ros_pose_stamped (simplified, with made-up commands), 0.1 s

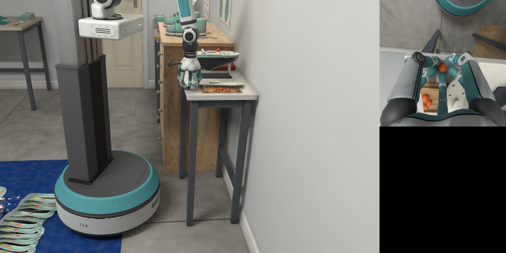R 470 25 833, 0 0 -100, 48 88 0, 26, tips 0 -21 145, 20 -7 145, 13 17 145, -12 16 145, -20 -7 145. Camera 830 -1531 1379, -20 88 -43, 97 23 3
pose: {position: {x: 0.4703, y: 0.0246, z: 0.8334}, orientation: {x: -0.247, y: -0.969, z: 0.001, w: 0.001}}
gripper: {position: 0.0257}
thumb: {thumb_x: 0.0000, thumb_y: -0.0214, thumb_z: 0.1451}
index: {index_x: 0.0197, index_y: -0.0066, index_z: 0.1453}
middle: {middle_x: 0.0127, middle_y: 0.0168, middle_z: 0.1452}
ring: {ring_x: -0.0118, ring_y: 0.0163, ring_z: 0.1453}
little: {little_x: -0.0205, little_y: -0.0070, little_z: 0.1453}

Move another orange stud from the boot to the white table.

pose: {position: {x: 0.4695, y: 0.0251, z: 0.8349}, orientation: {x: -0.247, y: -0.969, z: 0.001, w: 0.001}}
gripper: {position: 0.0297}
thumb: {thumb_x: 0.0000, thumb_y: -0.0234, thumb_z: 0.1461}
index: {index_x: 0.0217, index_y: -0.0076, index_z: 0.1463}
middle: {middle_x: 0.0134, middle_y: 0.0181, middle_z: 0.1455}
ring: {ring_x: -0.0135, ring_y: 0.0178, ring_z: 0.1453}
little: {little_x: -0.0220, little_y: -0.0077, little_z: 0.1455}
